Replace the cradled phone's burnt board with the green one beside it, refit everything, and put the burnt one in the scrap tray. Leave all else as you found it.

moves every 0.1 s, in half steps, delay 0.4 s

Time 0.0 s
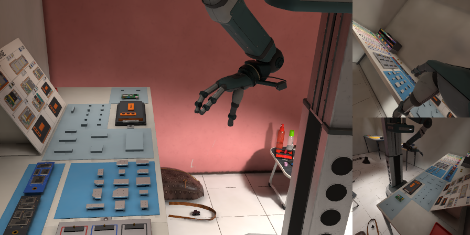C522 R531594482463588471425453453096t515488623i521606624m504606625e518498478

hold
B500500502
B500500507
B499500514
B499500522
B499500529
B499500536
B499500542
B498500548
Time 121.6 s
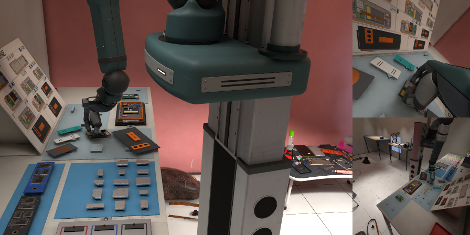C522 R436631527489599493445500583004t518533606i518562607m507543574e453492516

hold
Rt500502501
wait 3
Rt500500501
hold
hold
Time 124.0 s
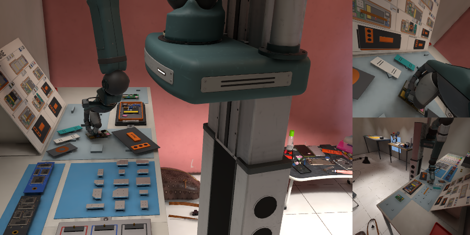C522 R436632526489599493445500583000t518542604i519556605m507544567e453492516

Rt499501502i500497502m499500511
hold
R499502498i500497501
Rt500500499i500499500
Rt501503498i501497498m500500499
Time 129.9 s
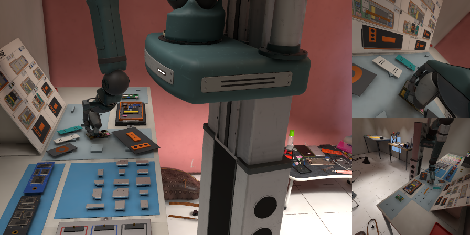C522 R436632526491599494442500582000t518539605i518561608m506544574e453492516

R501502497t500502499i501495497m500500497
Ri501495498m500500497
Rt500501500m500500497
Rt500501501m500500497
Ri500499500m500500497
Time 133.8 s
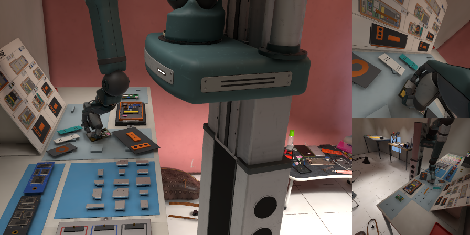C522 R436632524494600496437500578010t517529607i517565608m507544574e452492515

Rt501504497i501496497m500500497
Rt501506498i501495498
Rm500500497
Ri501494498m500500497
Rm500500497
Rm500500497
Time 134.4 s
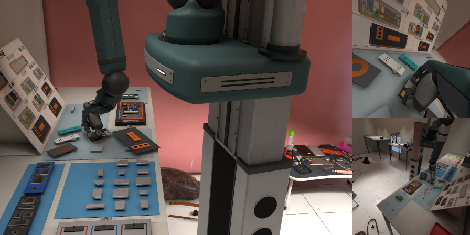C522 R436632524494600496437500578009t517529607i518563608m507544572e452492515

hold
Rt500505498i500495498m500500498
Rt500502499i500498499m500500501
R500500500t500499500i500501500
R501492502t500498500i500502500
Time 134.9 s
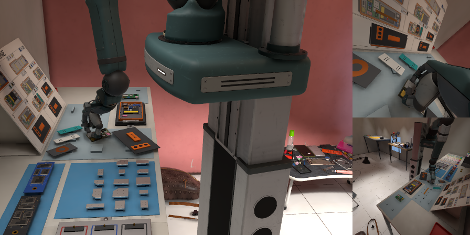C522 R436632524494600496437500578009t518529607i518563608m507544567e452492515

R505480504
R506472506500502500500t500499500m500500501
R508474507500504500500t500501500m500500503
R506484506m500500504
Rm500500504
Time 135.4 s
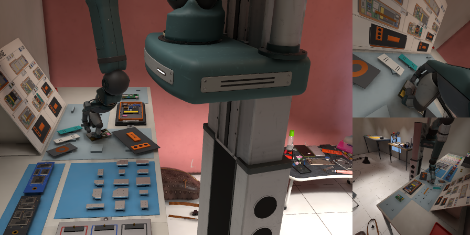C522 R437630525494600496437500578011t517528607i518564608m507544568e453490515

hold
Rm500500502
hold
hold
hold
R494512494500498500500
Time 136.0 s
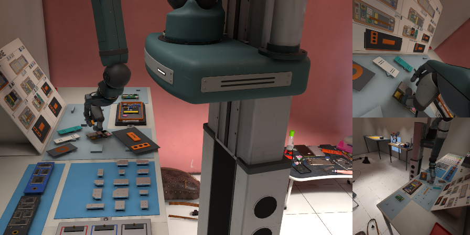C522 R438626526494600496439500579010t517529607i518565608m507543574e454487515

R493526490
R494528492498498501500
R495520496
R499510498
R500504500500500500500
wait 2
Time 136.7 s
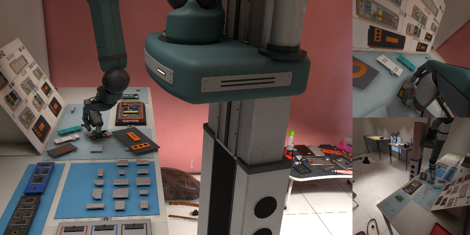C522 R437631525494600495438500578010t517529607i518565608m507543574e452492515

hold
Rt500505500i500495500
hold
Rt500501500i501495500
Rt500501498i500498498
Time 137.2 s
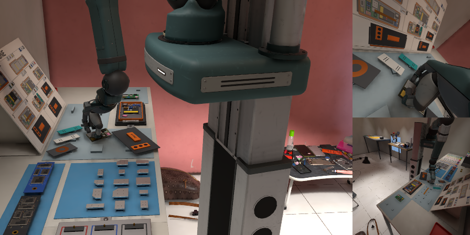C522 R437632524494600495438500578010t517529607i518565608m507543574e452492515

Rt501504497i501496497m500500498
Rt501507496i501495496m500500497
Rm500500497
Ri501494497m500500497
Rm500500497
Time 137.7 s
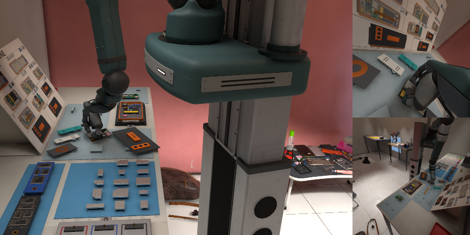C522 R436632524494600495438500578009t517529607i518563608m507543574e452492515

Rm500500497
hold
Rt500505498i501495498m500500498
Rt500502499i500498499m500500501
R500498500t500499500i500501500
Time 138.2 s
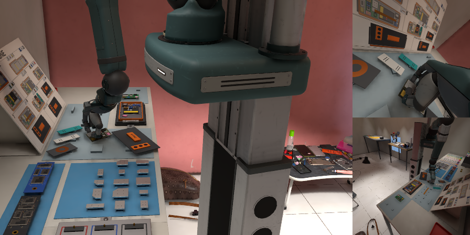C522 R437632524494600495438500578009t518530607i518563608m507544569e452492515

R501490502
R504480503
R507474505500502500500
R508474507500504500500i500501500m500500503
R506484506m500500504
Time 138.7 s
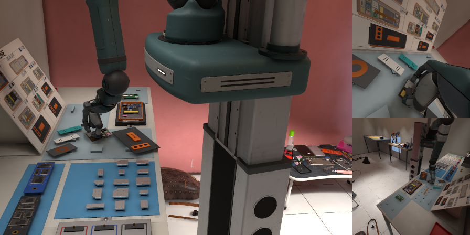C522 R437631525494600495438500578010t518529607i518564608m507544569e452491515

R502494504m500500504
hold
hold
Rm500500501
hold
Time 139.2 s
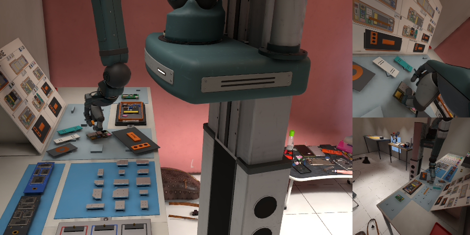C522 R438626526494600496439500579011t518529607i518565608m507543573e455486515

hold
R495514496500498500500
R491526491
R492526493
R496520497
R499512498500500500500
hold
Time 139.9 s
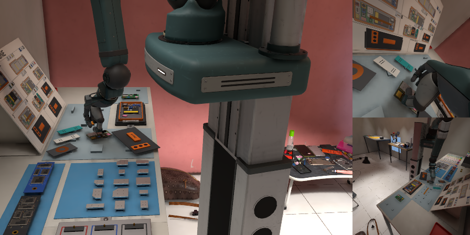C522 R437629525494600495439500579011t518529607i518565608m507543574e453489515

hold
hold
hold
hold
hold
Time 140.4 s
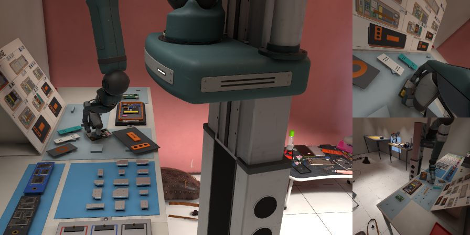C522 R437632525494600495438500579011t518529607i518565608m507543574e452492515

R500498500
hold
hold
hold
Rt500505500i500495500
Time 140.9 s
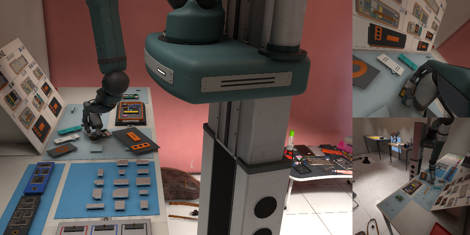C522 R436632525494600495438500579011t518529607i518565608m507543574e452492515

hold
Ri500495500
Rt500500499i500499499
Rt500502498i501497498m500500499
Rt500505497i501495497m500500497
hold
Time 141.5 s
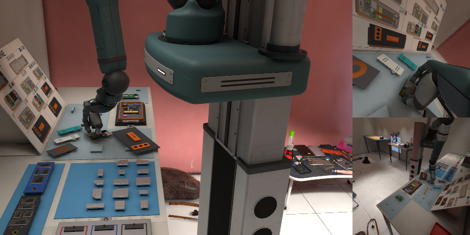C522 R437631525494600495438500579008t518531608i518563609m507543574e452492515

Rt501507497i501494497m500500497
Rm500500497
Rm500500497
Rm500500497
R501494502
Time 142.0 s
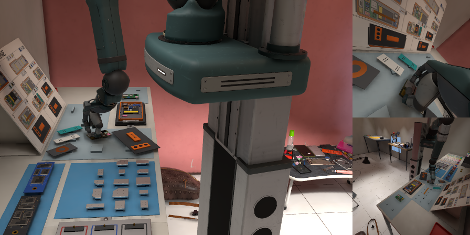C522 R437631525494600495438500579008t518530607i518562608m507543571e452492515

R500484504m500500497
R503478519500504500500
R507474544500510500500m500500497
R511480571498516501500
R513488593498520501500
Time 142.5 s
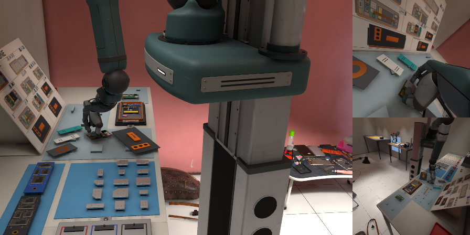C522 R437630525494600495438500579008t518530607i518562608m507544567e453490515

R515496605498522501500m500501499
R518500611500522500500
R518500611501520502500
R518500611501518502500
R519498610500518500500
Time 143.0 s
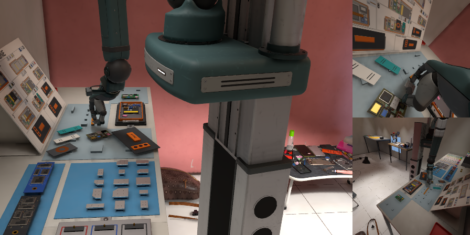C522 R439626544493600495451501587008t518530607i518562608m507544564e462486521

R519498610500516500500
R519500610500516500500
R517500609501514502500
R518498611501514502500
R519500608501514502500
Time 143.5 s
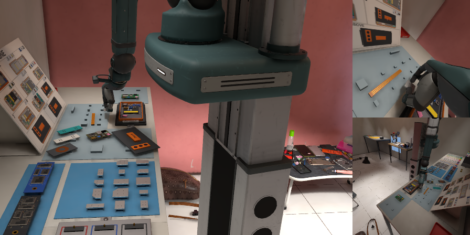C522 R443626573491599496466501594008t518530607i518562608m507544563e472489528

R519500608501512502500
R517498609501512502500
R517500604501510502500
R516504598501508502500
R514510578501508502500
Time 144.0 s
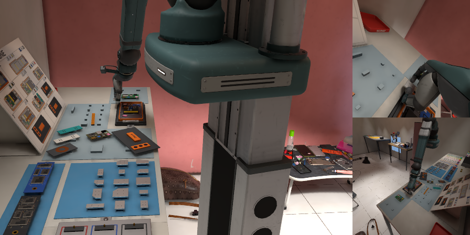C522 R446626601489599496478501597008t518530607i518562608m507544563e479499534

R509516552
R505516527
hold
R503502501
hold
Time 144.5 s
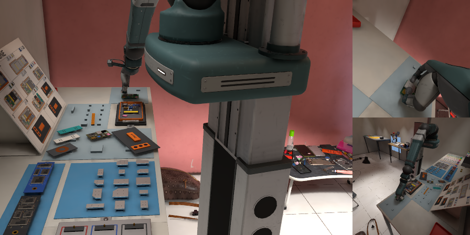C522 R449628624488599496485502599008t518530607i518562608m507544563e484515537

R500500500
R500500500500500500500
R500500500
hold
hold
R500506500
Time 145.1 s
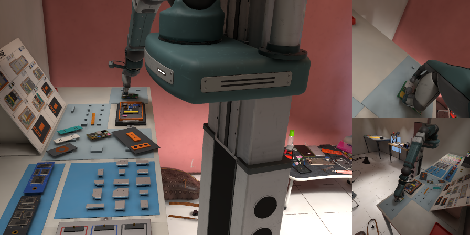C522 R450629625488599497485501599008t518530607i518562608m507544563e484518537

R500510500497500499500
R502510499
R500508500
hold
R500502500
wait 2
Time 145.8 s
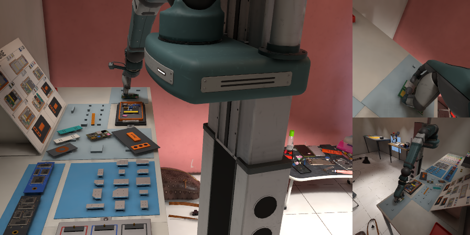C522 R450631625488599496485502599008t518530607i518562608m507544563e484520536

Rt500505498i501495499
Rt500502499i500498499
Rt500499500i500501500
Rt500498500i500502500
Ri500502500
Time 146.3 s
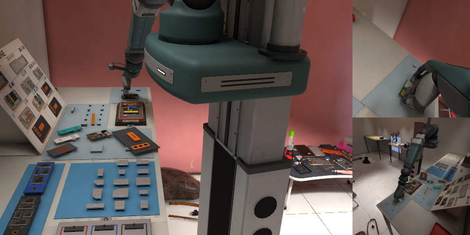C522 R450632625488599496485502599008t518530607i518562608m507544563e484520536

Rm500499504
R500498500m500499507
R500488496m500499507
R500476487500498500500m500500506
R497472461501496497500m499500504
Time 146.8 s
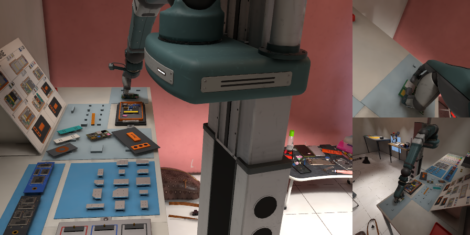C522 R450632625488599496485502599011t518529607i518564608m507544563e484520536

R493476431501492497500m499500503
R491486405501490497500
R490494392501488497500
R489500386501488497500
R489500386499488498500
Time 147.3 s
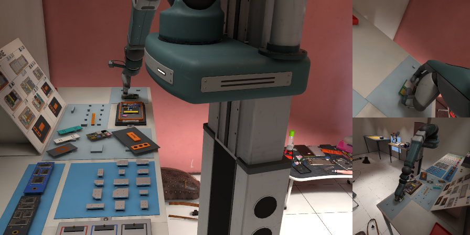C522 R450627619489599496483502599011t518528607i518564608m506543573e483508536

R488500387498486496500
R488502387501484497500
R488502387501484497500
R488502387501484497500
R488500387501484497500
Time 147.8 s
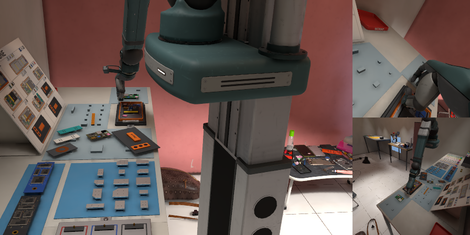C522 R448626591492600497473501596011t518528607i518565608m506543574e477492532

R488500387501482497500
R486500388501480497500
R488502387501480497500
R488502391499480498500
R489500402499480498500
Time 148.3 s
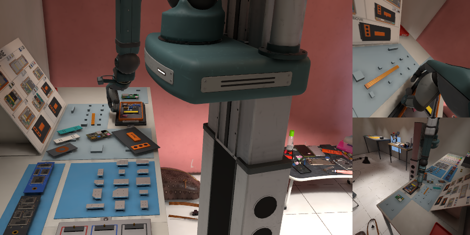C522 R446626561494600497459500591011t518528607i518565608m506543574e470486526

R490502426499484498500
R492502450500488500500
R495502473500494500500
hold
hold
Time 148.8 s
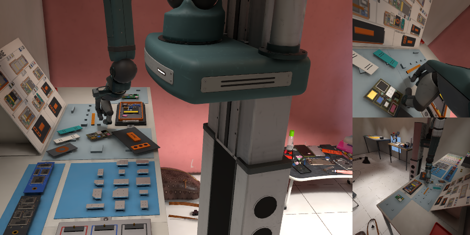C522 R444626534497600498443500582011t518528607i518565608m506543574e460486519

hold
hold
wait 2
R495514496500498500500
R489526492
R490528494500498500500
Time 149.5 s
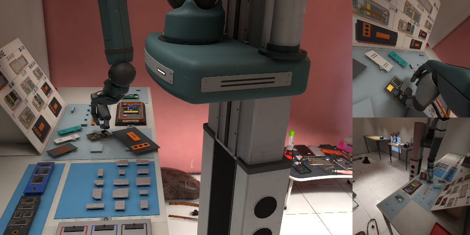C522 R443626530497600498440500580011t518528607i518565608m506543574e458486518

R494520497
R499510498
hold
R500504500
R500504500500500500500t500500501
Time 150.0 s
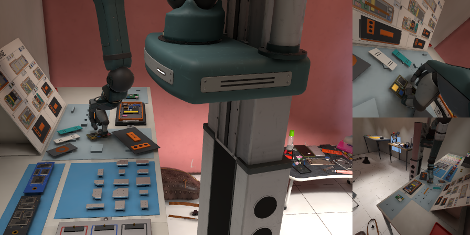C522 R441631529497600497439500579010t518529606i518565608m506543574e456491518

hold
Rt499500501
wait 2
Rt500504501i500495500
hold
Ri500495500
Rt500502501i500500499
Ri500500499
R500504500t500497501i500498499
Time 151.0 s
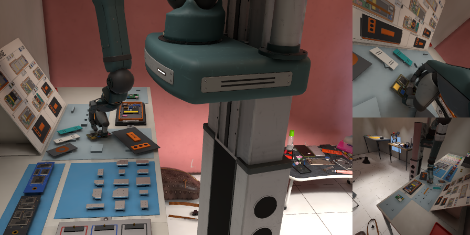C522 R441632528497600497439500579006t517532606i518562608m506543574e456492518

Rt501498500i501496499
Rt501500500i501494498m501500497
Rt501502499i501493497
Rm500500497
Rt500503500i501494498m500500497
Rm500500497
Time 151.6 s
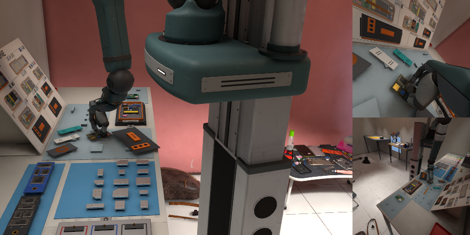C522 R441632529497600497439500579002t518534605i518560608m506543574e456492518

Rt500500501i500499501m500500497
Rt500501501i500499501m500500497
Rt500502500i500498500m500501498
R502496499t500501500i500500501
R504488500t500496501i499505501m500500502
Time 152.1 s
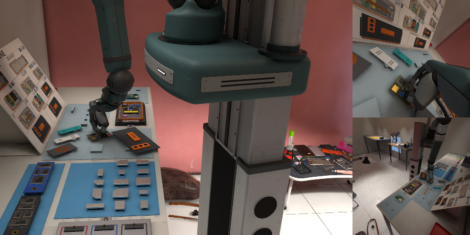C522 R441632528497600497439500579000t518538604i519553605m507543568e456492518

R508478503500502500500t499492502i498511502m500500505
R513474502500504500500t499490503i498511501m500500504
R512480501t500493502i499508501
Rt500497500m500500502
R503498501m500500504
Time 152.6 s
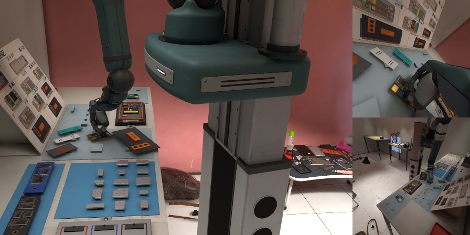C522 R442630529497600498439500579000t518537605i519555606m507543567e457489518

hold
hold
hold
hold
hold
